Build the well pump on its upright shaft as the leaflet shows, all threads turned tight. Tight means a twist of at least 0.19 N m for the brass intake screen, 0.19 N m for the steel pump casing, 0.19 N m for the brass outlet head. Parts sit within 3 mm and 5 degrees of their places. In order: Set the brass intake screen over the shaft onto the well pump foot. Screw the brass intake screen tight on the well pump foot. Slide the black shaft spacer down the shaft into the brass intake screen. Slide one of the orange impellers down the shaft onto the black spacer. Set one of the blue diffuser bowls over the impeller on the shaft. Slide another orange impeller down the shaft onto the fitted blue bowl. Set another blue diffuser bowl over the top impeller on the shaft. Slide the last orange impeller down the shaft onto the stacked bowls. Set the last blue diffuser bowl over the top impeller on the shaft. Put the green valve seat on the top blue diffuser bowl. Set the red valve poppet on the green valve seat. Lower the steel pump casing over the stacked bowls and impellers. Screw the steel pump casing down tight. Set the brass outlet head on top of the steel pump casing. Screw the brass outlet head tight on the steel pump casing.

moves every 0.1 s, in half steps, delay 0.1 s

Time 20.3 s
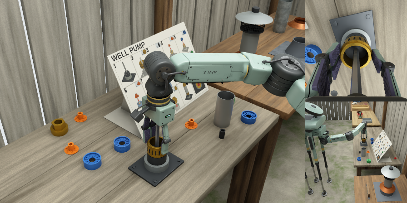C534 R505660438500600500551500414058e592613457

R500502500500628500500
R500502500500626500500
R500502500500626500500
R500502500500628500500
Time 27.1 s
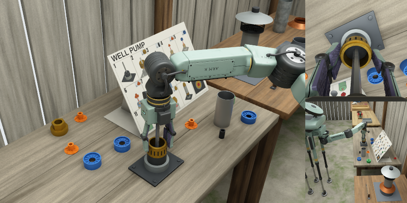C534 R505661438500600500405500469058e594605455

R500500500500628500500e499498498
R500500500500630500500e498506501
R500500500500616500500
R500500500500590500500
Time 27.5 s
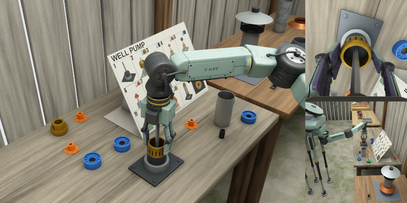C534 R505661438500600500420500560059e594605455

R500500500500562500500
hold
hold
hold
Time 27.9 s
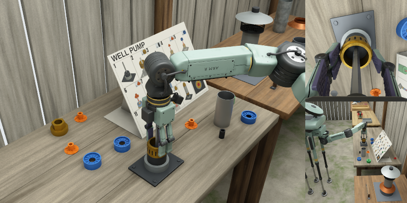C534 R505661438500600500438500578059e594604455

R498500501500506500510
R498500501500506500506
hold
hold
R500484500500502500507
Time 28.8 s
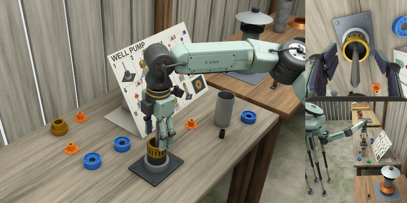C534 R505652438500600500440500580072e594600453

R510402508
R529428519
R559456538e553482522
R584486555500500500466
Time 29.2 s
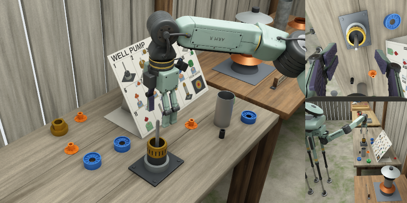C534 R507633440500600500440500580072e595592449

R596514561
R595536560
R591548557
R586554554
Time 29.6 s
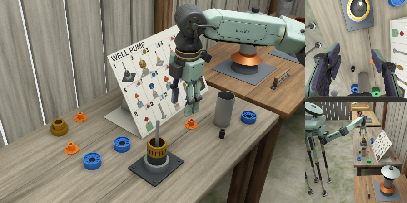C534 R525634451499600500440499580057e614591458

R583560553
R583568553e586536529
R579570551
R575572549
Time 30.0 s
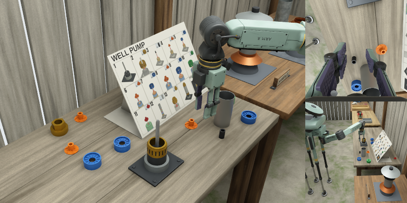C534 R545648463500600500440500580038e637599465

R574576547
R565572541
R551562531
R529540519
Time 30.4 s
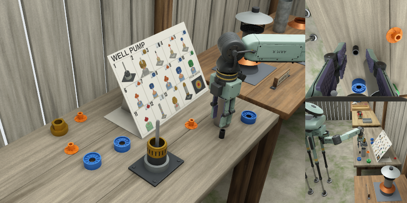C534 R558661471500600500440500580038e648604467

R513518508
hold
hold
hold
hold
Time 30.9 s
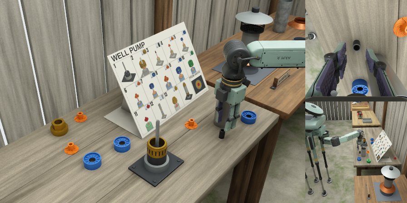C534 R562667474500600500440500580038e652606467

R500518500
R499536498
R499538498
R500526500500500500471
R500514500
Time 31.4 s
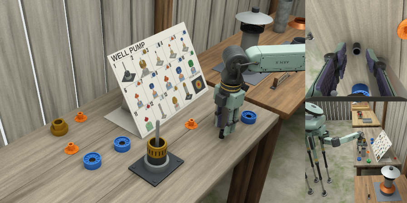C534 R561672474500600500440500580038e652609468

hold
hold
hold
hold
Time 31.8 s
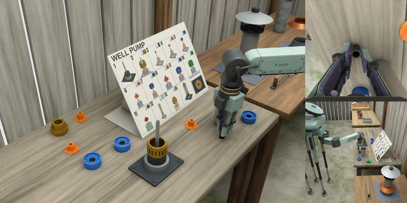C534 R561674474500600500440500580017e652609468

R496470498500498500500
R488436493500494500500e487478494
R468412480500488500500e467468493
R449410467500484500500e447464492
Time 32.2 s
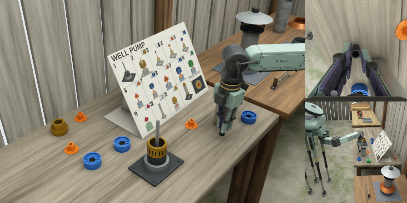C534 R560668473500600500439500579016e651607468

R432414456500482500500e428462490
R425416451500482500500e419464486
R422424451500482500500e415470484
R420430452500482500500
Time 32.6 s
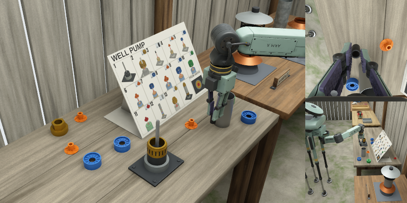C534 R546648464500600500429500570016e633598465

R418432449500482500500
R417434447500480500500
R413436445501480502500
R413444445501482502500
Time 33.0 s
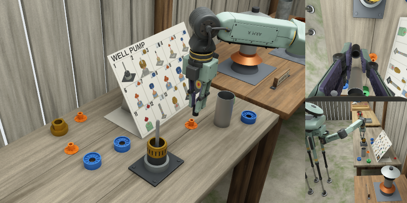C534 R529634454501600499420501560016e614593458

R409452443501482502500
R409464443501482502500
R419482450501486502500
R439502461501492502500
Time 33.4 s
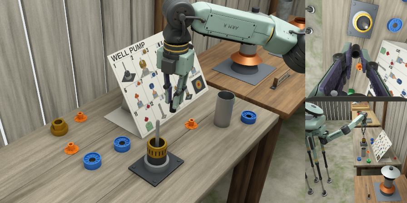C534 R513625443500600500413501550016e599591450

R468512480
R488514493
hold
hold
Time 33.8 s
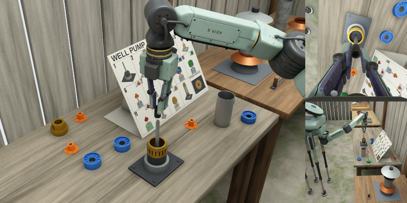C534 R505627438500600500412500547016e591593446

hold
R500512500
R501522502
R501528502
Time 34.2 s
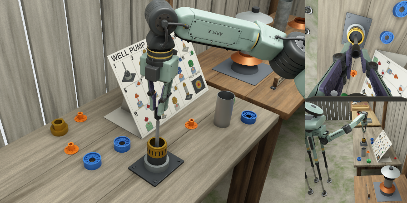C534 R505628438500600500412500547016e591593446

R501528502
R500542500
R500558500
R500572500
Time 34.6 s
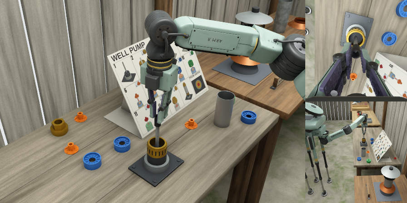C534 R505637438500600500412500547016e592596450

R500576500
R500570500
R500562500
R500548500e500528514
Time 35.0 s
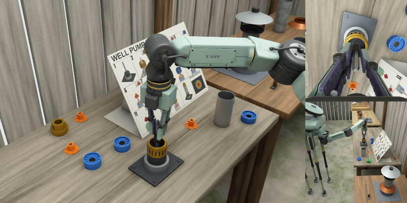C534 R505652438500600500412500547016e593602454

R500532500
R500514500
hold
hold
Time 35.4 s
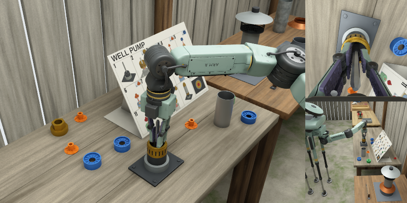C534 R505656439500600500412500547016e593605455

R500500500500498500510
R500500500500500500507
hold
hold
R499494498500500500506
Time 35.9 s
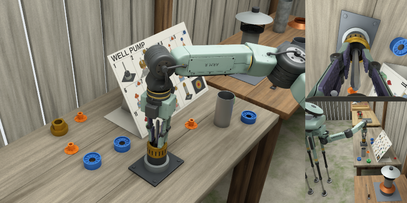C534 R505656439500600500412500547023e593605455

R500466500
R500434500
R500406500
R501398502500498500500
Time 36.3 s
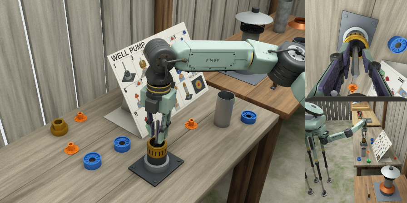C534 R505647439500600500412500547023e593600452

R513408520500494500500
R528434542499490498500
R543470572499486498500
R554506589500482500510
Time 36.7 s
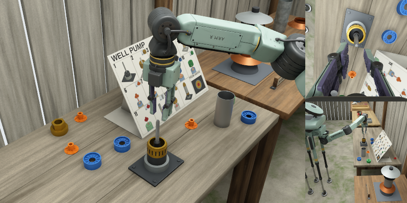C534 R507631442500600500410500544029e594595450

R558536596500480500500
R557552594500478500500
R554566589500478500500
R552572586502480499500
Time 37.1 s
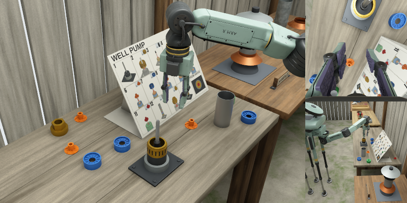C534 R519636461500600499405500531039e606598458

R549576581502480499500
R546580577500480500500
R546586573500480500500
R544586570500480500500
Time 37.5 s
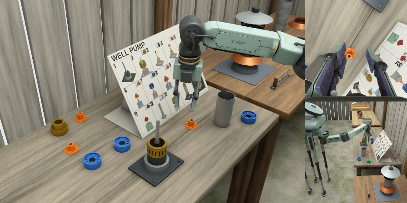C534 R530654479500600500401500515039e620609467

R534572554500484500500
R525558541500490500500
R513532523
R506512508
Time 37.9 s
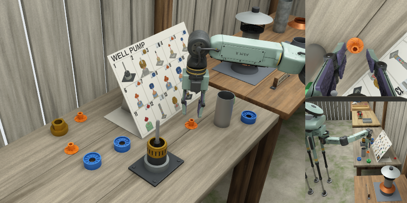C534 R537668490500600499400500505039e625616470

hold
hold
R499518498502512499500
R499534498502524499500
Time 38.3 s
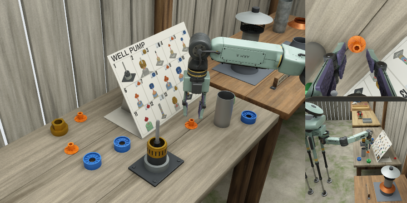C534 R537668490500600500400500505039e625616470

R499542498500528500500
R499536498500526500500e503524505
R500528500500518500500e501520504
R500520500500508500469
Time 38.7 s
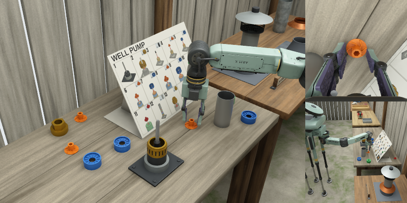C534 R537676490500600500402500522039e625619471

R500510500
R500506500
hold
hold
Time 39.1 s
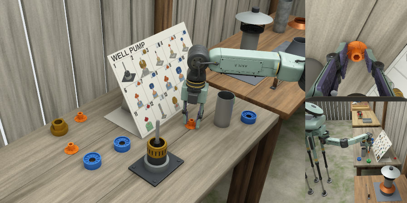C534 R537678490500600500403500526028e625620471

hold
hold
hold
R500500500500502500500
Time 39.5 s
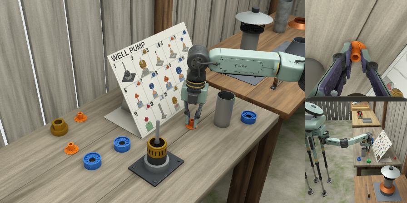C534 R537678490500600500403500526016e625620471

hold
hold
R498470497500496500500
R493440490500492500500
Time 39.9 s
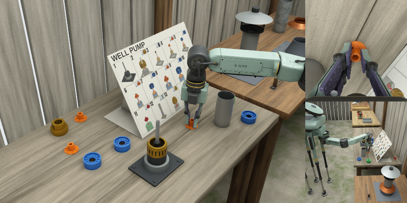C534 R537678490500600500404500526016e625620471

R484414472500486500500
R473410456500480500500
R464410442500476500500
R460414436500474500500
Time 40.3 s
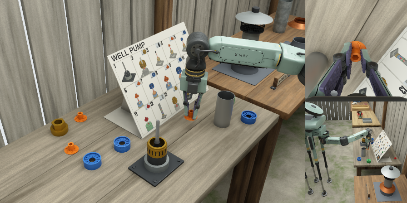C534 R534664485500600500402500518016e622613469

R458422432500474500500
R455424429500476500500
R454426423500476500500
R453428421499474498500
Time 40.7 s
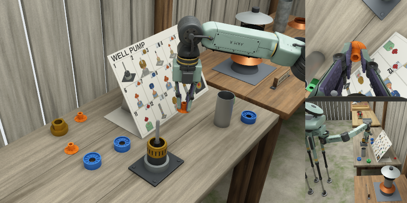C534 R524645469500600500400500498016e611603462

R451434419500474500500
R449440419500474500500
R448452414500476500500
R447466413500476500500
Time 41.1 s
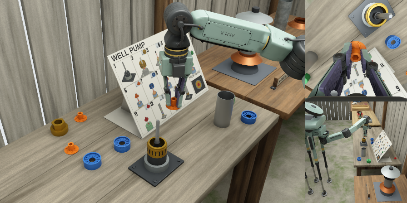C534 R514632453500600500402500479016e598598454

R455488424500482500500
R465506444498488501500
R481516472
R493514490
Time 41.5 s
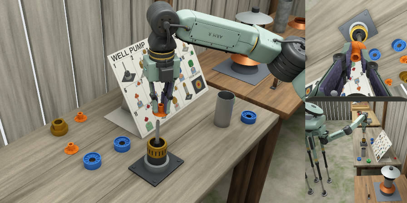C534 R506629440501600500405501469016e591597449

R500508500
hold
hold
hold
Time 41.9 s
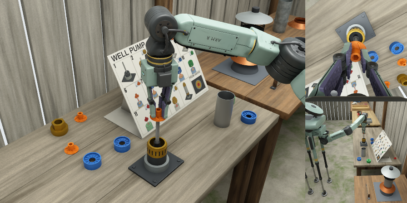C534 R505631438500600500405500468016e590598449

R500512500
R500522500500498500500
R500528500
R500526500
R500536500
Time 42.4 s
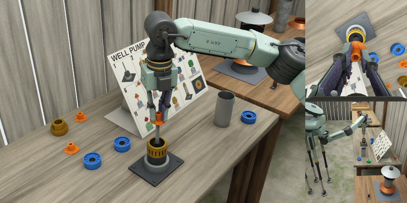C534 R505635438500600500406500467016e591600451

R500550500
R500564500
R500568500
R500566500
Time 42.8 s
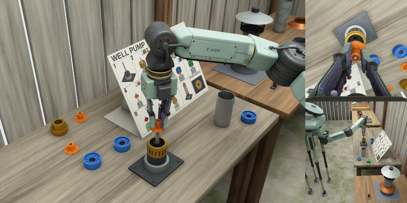C534 R505642438499600500406499467016e592602453

R500560500
R500550500e501528512
R500542500e499526510
R500534500
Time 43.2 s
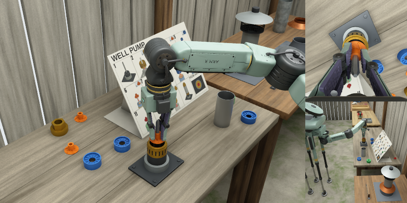C534 R505652438500600500406500467016e592607455

R500530500
R500526500
hold
hold
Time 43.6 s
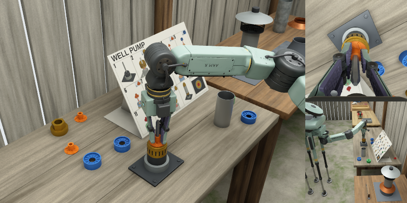C534 R505654438499600500406499467016e592609456

R500514500
R500504500499500498510
R500502500499500498507
hold
hold
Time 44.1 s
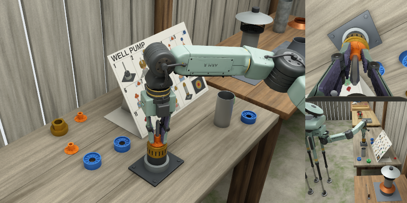C534 R505654438500600500406500467023e592609456

R500498500500500500511
R500472500
R500440500
R500410500
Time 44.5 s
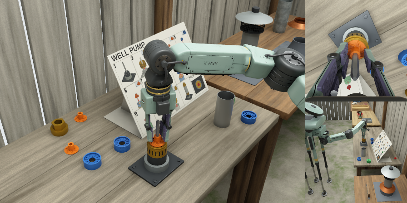C534 R505651438500600500406500467034e592608455

R504396502
R521408510500498500500
R543432522500496500539
R571464539500494500500
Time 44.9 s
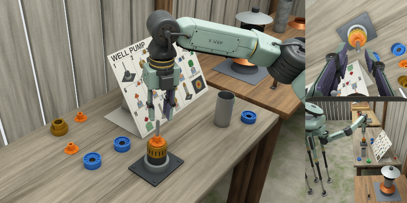C534 R509631440500600500406500466034e594598452

R591488550500494500500
R599510555499494498500
R599520555499492498500
R597528553499492498500e595526543
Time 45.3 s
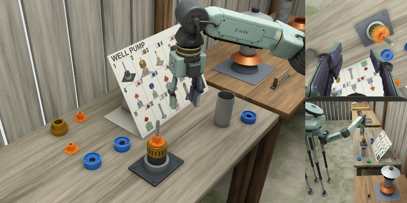C534 R528631450499600500408499461063e613598461

R599532555501492497500
R596536554501492497500
R595538557499492498500
R595540557499492498500
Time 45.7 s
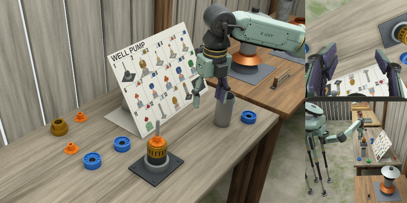C534 R548637462500600500410500456073e634604467

R592540556500494500500e598520507
R590544556500494500500e598508495
R591546557499492498500
R589546561499492498500
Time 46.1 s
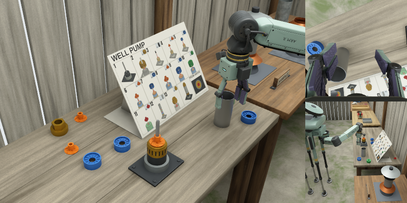C534 R566646473500600500412500452073e654608467

R584546562500492500500e582518486
R580550562502494499500e576508481
R577554566502492499500e567514482
R565558570499492498500
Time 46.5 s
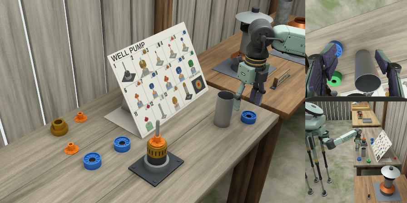C534 R581655484500600500415500448073e666610465

R553562573499494498500
R531558561500496500500
R514548546
R502528525
